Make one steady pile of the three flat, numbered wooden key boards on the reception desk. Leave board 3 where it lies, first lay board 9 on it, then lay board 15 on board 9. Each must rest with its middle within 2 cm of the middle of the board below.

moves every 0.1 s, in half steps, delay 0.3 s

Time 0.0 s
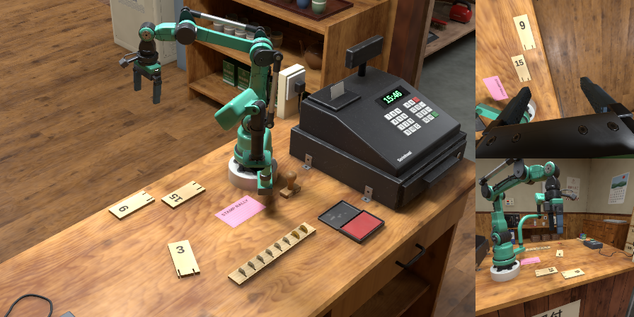C535 R435719629491600500432494573076

hold
R498510497498500501500
R496526489498500504500
R491544473496500509500
R487556457496498514500
R480562445496498521500
R477566435496498525500
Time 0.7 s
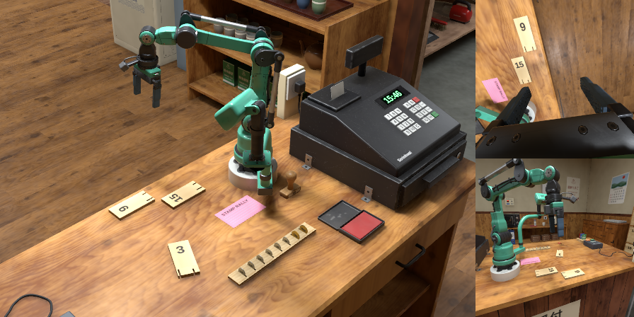C535 R434723628490599499432494573076

R476570433495498524500
R477572432493498520500
R480574433491498512500
R482574437489498504500
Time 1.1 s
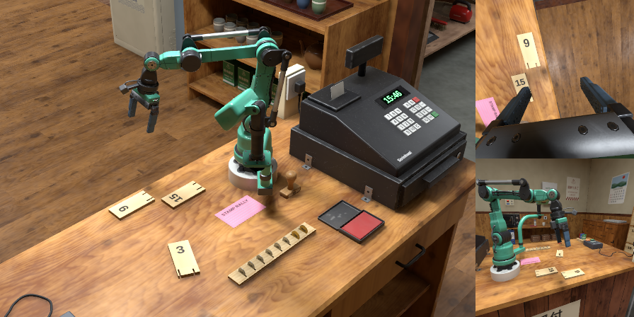C535 R430736616475597496433485573076

R485578442486496496500
R488582447483496491500
R491582457482496489500
R494580466483496491500
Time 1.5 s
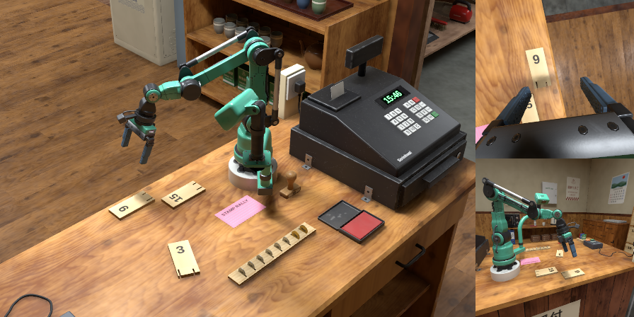C535 R426752602468594489433486573076

R498568480488496495500
R499548491493498500500
R499528498
R500510500
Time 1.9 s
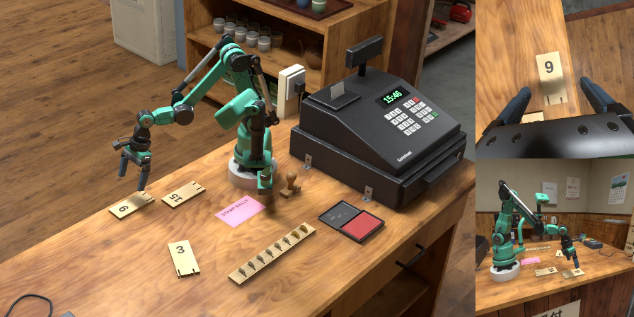C535 R424769594475594477430499572076

R500502500
hold
hold
R499512498
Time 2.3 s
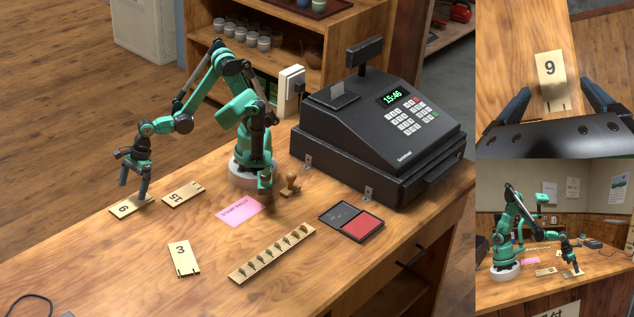C535 R424774593475594475430500571076

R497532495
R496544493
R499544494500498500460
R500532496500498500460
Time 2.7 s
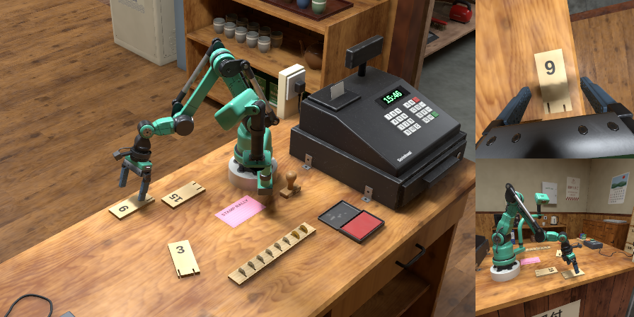C535 R424776593475594475430500571076

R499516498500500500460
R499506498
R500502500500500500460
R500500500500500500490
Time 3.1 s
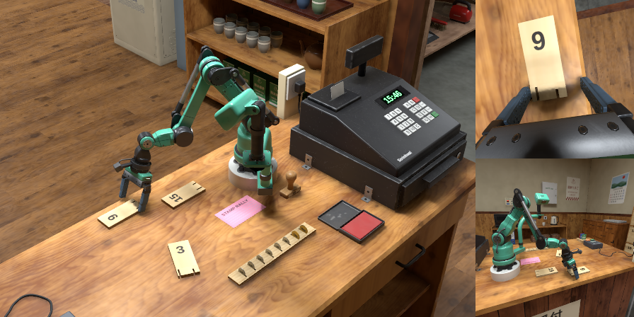C535 R423784592475594475429500571076

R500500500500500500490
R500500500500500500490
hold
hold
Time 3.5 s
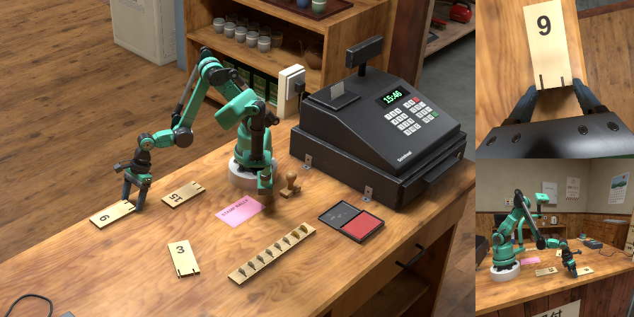C535 R423784592475594475430500571053

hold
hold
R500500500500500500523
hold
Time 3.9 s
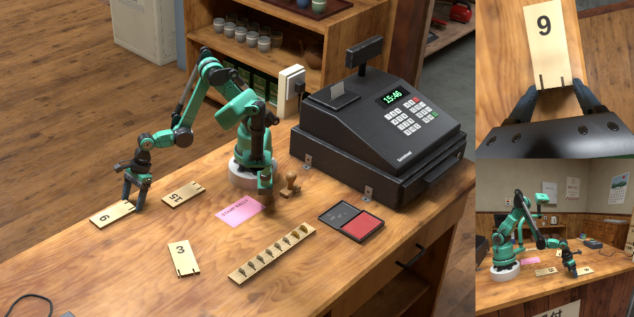C535 R423784592475594475430500571053

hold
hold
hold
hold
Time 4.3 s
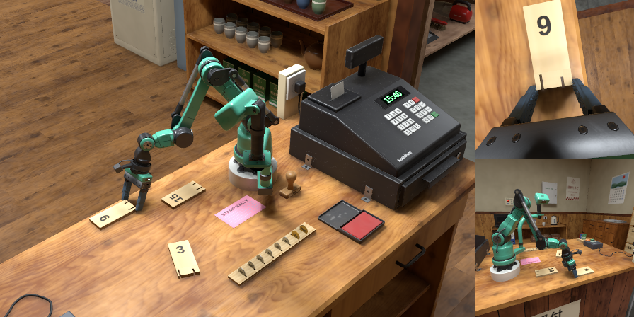C535 R423784592475594475430500571055

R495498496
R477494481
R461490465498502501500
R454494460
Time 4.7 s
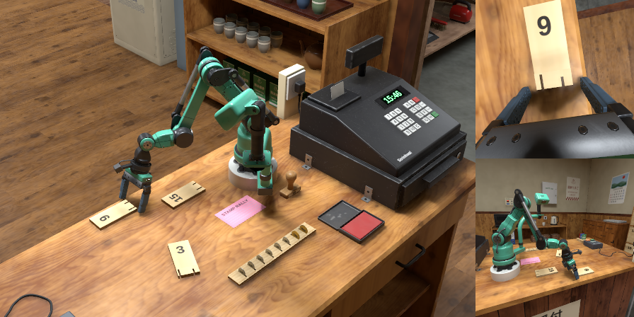C535 R423784592475594475430500571076

R457502462
R470506471500502500500
R481508483
R492506493
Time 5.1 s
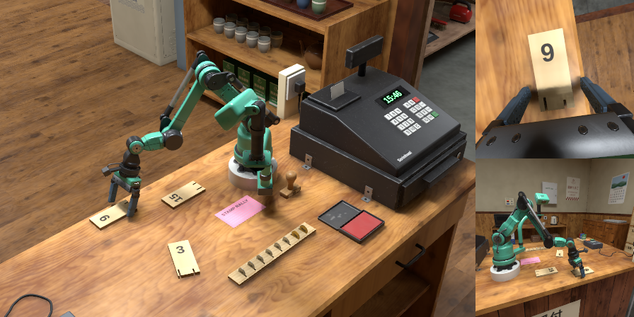C535 R416783585474593475430500572076

hold
hold
R501500502500500500460
R500500500500500500460
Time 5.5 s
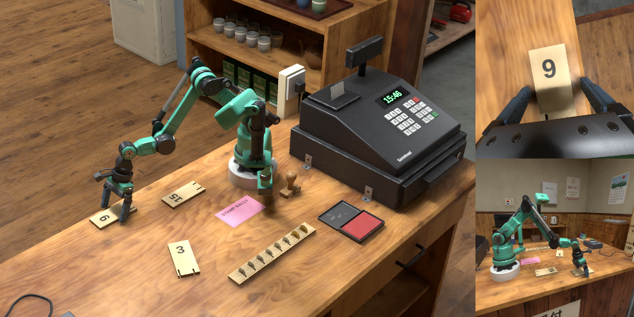C535 R412784581474593475431500572076

R500500500500500500460
hold
R500500500500500500460
R500500500500500500490
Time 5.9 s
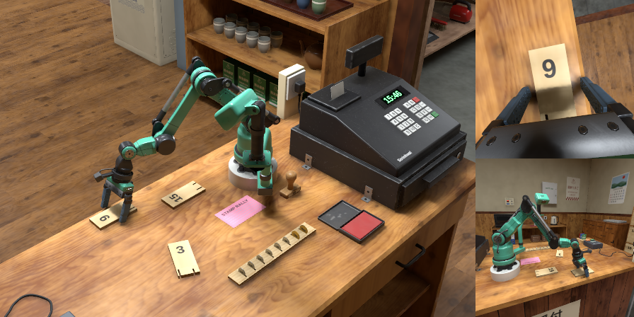C535 R412784581474593475431500572073

R500500500500500500490
R500500500500500500490
hold
hold
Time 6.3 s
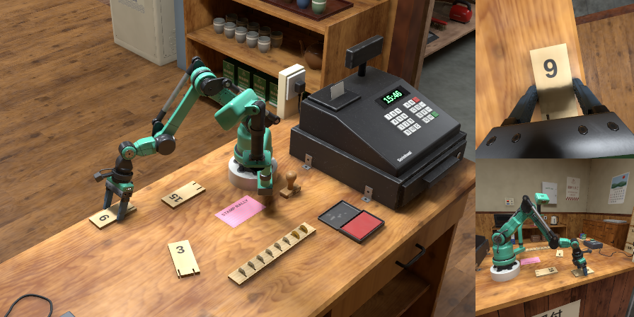C535 R412784581474593475431500572053

hold
hold
R502476499500496500500
R508452493500488500500
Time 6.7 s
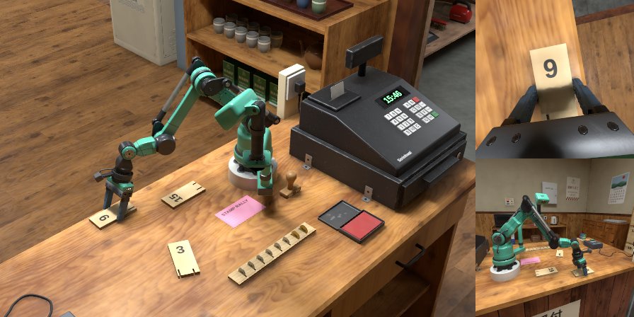C535 R412784581474593475431500572053

R532440475500474500500
R555442452498458501500
R580452431498446501500
R595466420500442500500
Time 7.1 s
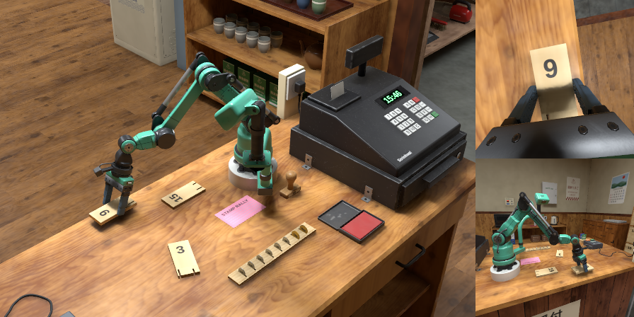C535 R413778581476593474427500568053

R602480416500440500500
R602492416499440498500
R605502414499438498500
R600508417500440500500
